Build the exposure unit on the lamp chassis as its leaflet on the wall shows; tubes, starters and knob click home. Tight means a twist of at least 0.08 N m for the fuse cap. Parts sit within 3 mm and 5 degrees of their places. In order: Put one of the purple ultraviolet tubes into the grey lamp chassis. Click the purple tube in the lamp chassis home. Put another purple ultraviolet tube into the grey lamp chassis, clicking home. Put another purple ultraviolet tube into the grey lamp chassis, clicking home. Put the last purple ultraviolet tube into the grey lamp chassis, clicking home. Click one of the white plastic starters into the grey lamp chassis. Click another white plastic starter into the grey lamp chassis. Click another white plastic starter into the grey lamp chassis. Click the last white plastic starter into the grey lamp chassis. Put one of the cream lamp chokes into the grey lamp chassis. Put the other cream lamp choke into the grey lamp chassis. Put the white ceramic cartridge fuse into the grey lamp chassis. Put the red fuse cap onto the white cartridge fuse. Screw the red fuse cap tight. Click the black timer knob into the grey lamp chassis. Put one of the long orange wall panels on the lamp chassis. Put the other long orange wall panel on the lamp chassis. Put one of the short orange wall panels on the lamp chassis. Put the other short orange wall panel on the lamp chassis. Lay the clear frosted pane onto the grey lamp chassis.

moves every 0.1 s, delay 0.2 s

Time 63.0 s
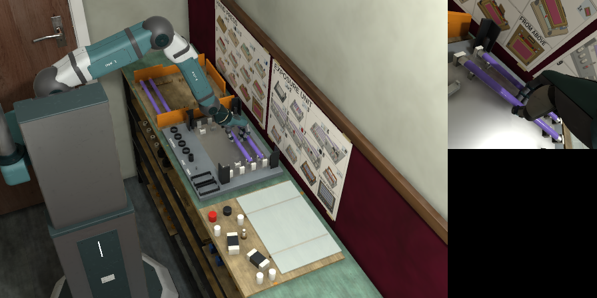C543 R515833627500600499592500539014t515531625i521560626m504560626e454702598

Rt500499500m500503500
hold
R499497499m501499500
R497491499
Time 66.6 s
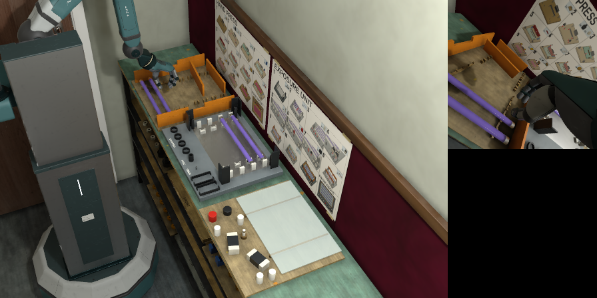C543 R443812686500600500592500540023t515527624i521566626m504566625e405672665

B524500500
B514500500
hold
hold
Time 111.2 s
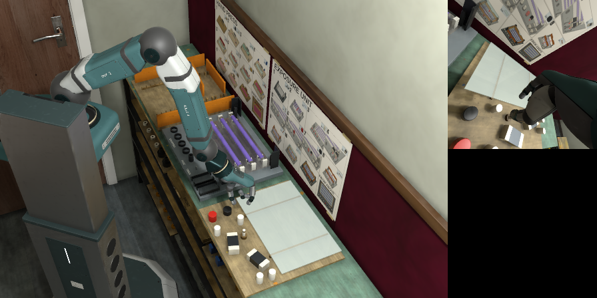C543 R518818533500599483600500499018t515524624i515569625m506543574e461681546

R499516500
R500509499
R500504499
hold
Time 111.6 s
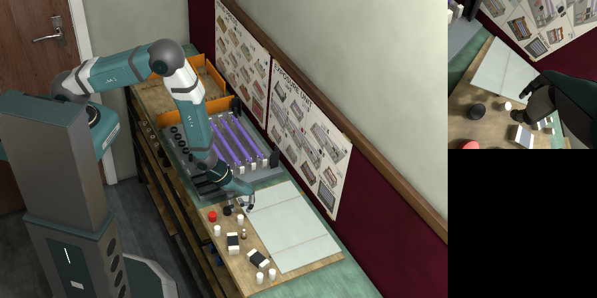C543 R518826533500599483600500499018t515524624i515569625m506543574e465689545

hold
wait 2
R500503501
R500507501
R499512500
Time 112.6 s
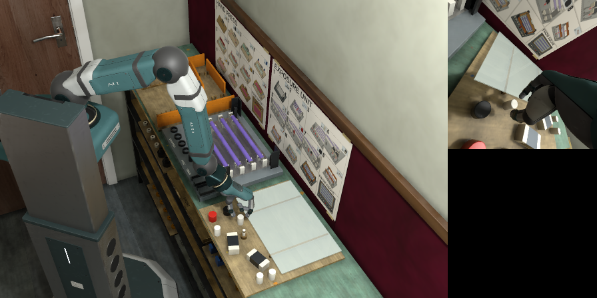C543 R517833533500599483600500499018t515524624i515569625m506543574e468694544

R500506500
R500503500
hold
hold
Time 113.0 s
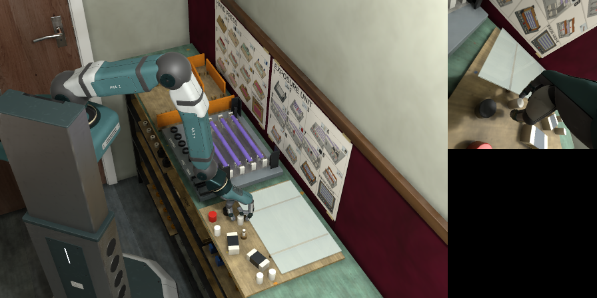C543 R517837533500598483600500499018t515524624i515569625m506543574e470698544

Rt500504500i500495500
hold
Rt500504500i500495500
Rt500503500i500494500
Rt500503500i500495500
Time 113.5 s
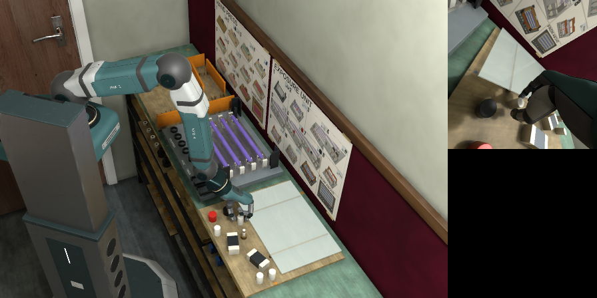C543 R517837533500599483600500499014t515526624i515566626m506543574e470698544

Rt500503501i500494500
Rt500501500i500497499
Rt501505499i501494498m500500498
Rt501510497i502491497m500500497
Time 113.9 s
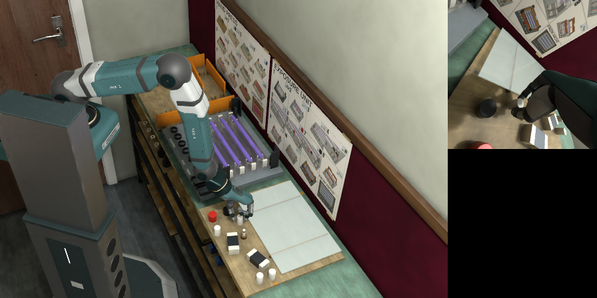C543 R517837533500598483600500499009t515529625i515562626m506543574e470698544

Rt501511497i502491497m500500497
Rt501512497i502489497m500500497
Rt501511497m500500497
Rm500500497
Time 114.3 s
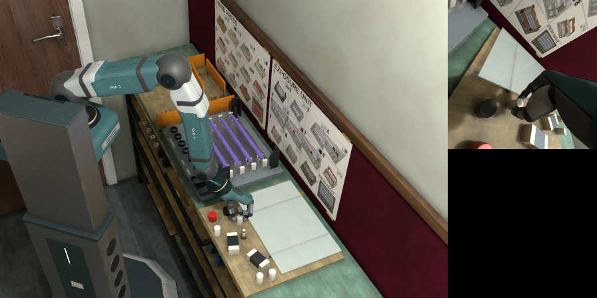C543 R517837533500599483600500499007t515530624i516560626m506544572e470698544

Rm500500497
hold
R500499500t501513496i501487495m500500497
R500493500t502518494i502482493m500500497
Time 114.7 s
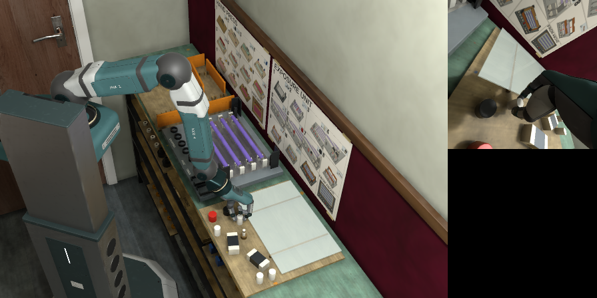C543 R517837533500599483600500499007t515530624i516560626m506544568e470698544

R500486501m500500497
R499474502m500501498
R497464505500499500500m500501498
R493460512500497500500
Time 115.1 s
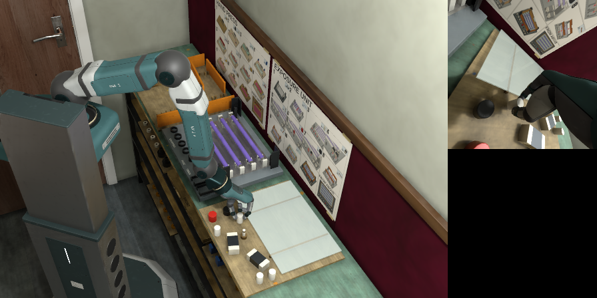C543 R517834534500599483600500499007t515530624i516559625m506544565e469696544

R488463520500496500500
R483471530500494500500
R479480538500492500500
R476489545500490501500
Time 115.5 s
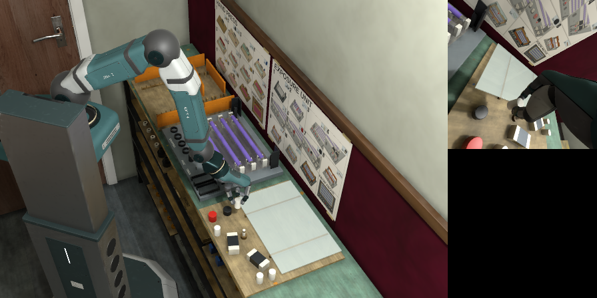C543 R514818538501598483600499502007t515530624i516560625m506545563e462681548

R474496549500489501500
R474499550500488500500
R473500550500488500500
R473500551501487501500
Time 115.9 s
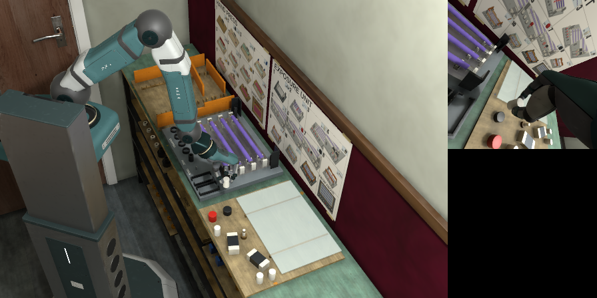C543 R505813556503598482599500516007t515530624i516560625m506545563e457674558

R473501552501486501500
R473501552500485500500
R472501552500485500500
R472500552501484500500
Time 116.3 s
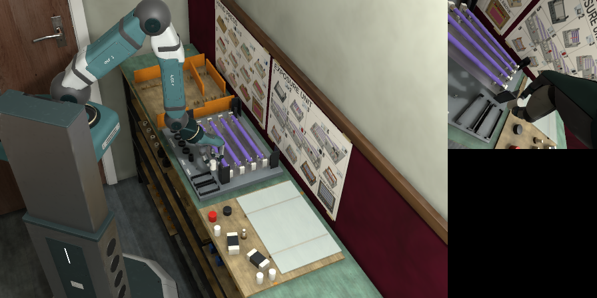C543 R493813576506598483594500535007t515530624i516560625m506545563e456672570

R472500552501484500500
R472501552501484501500
R472501552501483501500
R471501552501483500500
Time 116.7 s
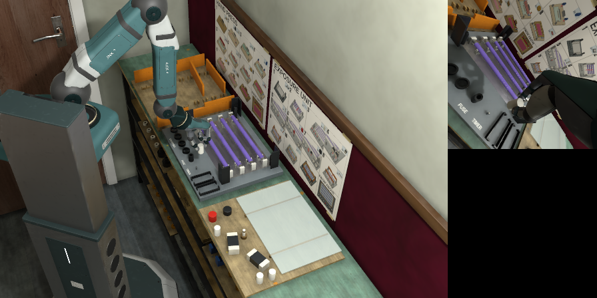C543 R482813597510598485583500555007t515530624i516560625m506545563e452672584

R471500552501483500500
R471500552501483501500
R472501552500484501500
R472504551501485501500
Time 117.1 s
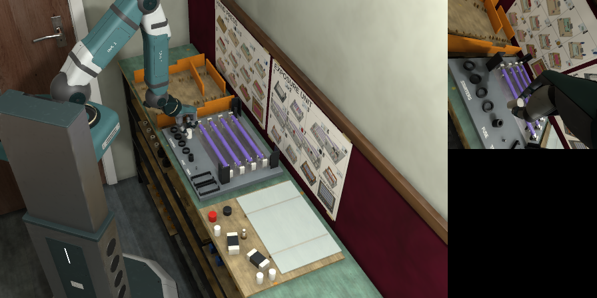C543 R471813617513598488568500574007t515530624i516560625m506545563e445672598

R473508548501486500500
R476515541501488500500
R481523533500491500500
R487529522500494500500
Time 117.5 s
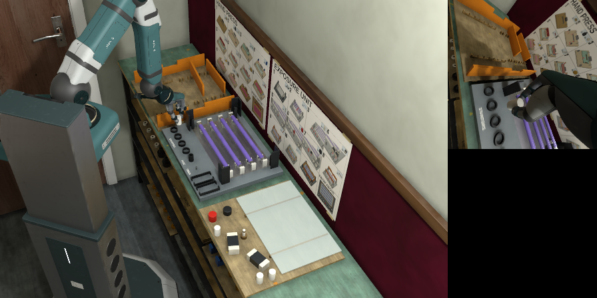C543 R460814637515598491550500587007t515530624i516560625m506545563e437674610

R492530513500497500500
R496523507501499500500
R498515503
R499507501
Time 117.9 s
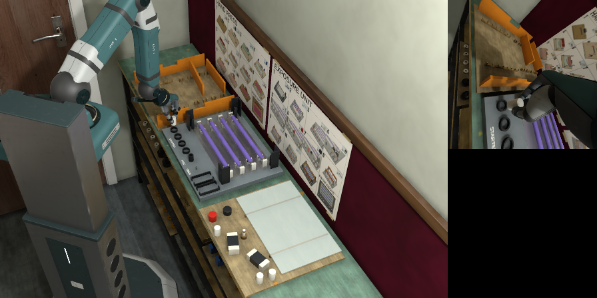C543 R455825647516598492541500591007t515530624i516560625m506545563e436684620

R499503500
hold
hold
hold
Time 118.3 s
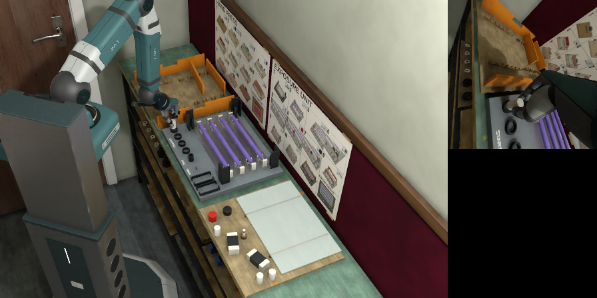C543 R454829648516599493541500591007t515530624i516560625m506545563e437689623

R501501500
R501502500500499499500
R501504500
R500505500
R500505499
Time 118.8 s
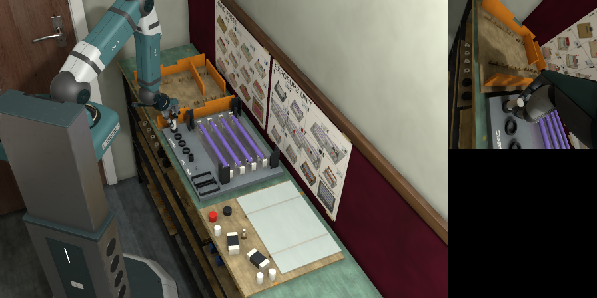C543 R455830648517598493540499592007t515530624i516560625m506545563e438689623

R500503500
hold
R500500500
hold
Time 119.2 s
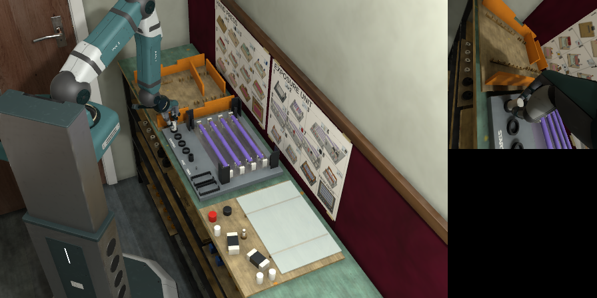C543 R455832648517598493540499592007t515530624i516560625m506545563e438691624

hold
R500503500
R500505500
R500507500
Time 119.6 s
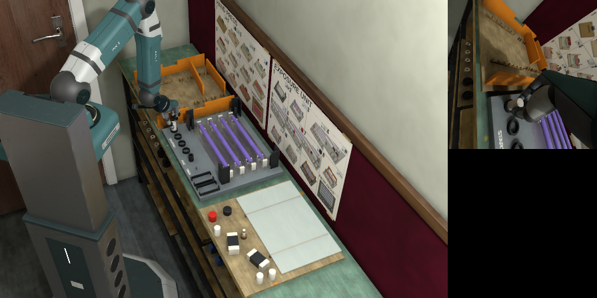C543 R455832648517598493540499592007t515530624i516560625m506545563e438691624

R500508500
R500509500
R500510500t504518495
R500510500t503518495i503482493
